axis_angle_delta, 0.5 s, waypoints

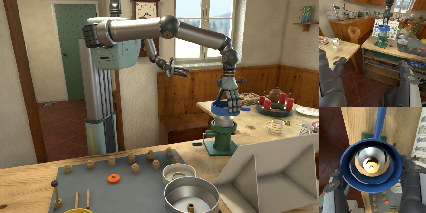R 683 -64 248, 0 0 -100, 59 -81 0, 126, tips 0 -81 142, 23 70 147, 0 75 146, -23 71 147. L 294 421 292, 75 -61 -27, -63 -78 1, 126, tips 0 74 145, 23 -103 129, 0 -73 147, -23 -102 129. Base. Camera 750 -1196 607, -33 89 -31, 94 34 -2

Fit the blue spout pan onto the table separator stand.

right position: 0.0 0.0 -0.2; rotation: -0.06 -0.95 -0.29 0.2; gripper: 12.3; thumb: 0.0 2.3 0.8; index: 0.0 -1.4 0.3; middle: 0.0 -1.3 0.4; ring: 0.0 -1.3 0.3
left position: 0.0 0.1 0.0; thumb: 0.0 0.0 0.0; index: 0.0 0.1 0.1; middle: 0.0 0.0 0.0; ring: 0.0 0.0 0.0
base: 0.0 0.0 0.0
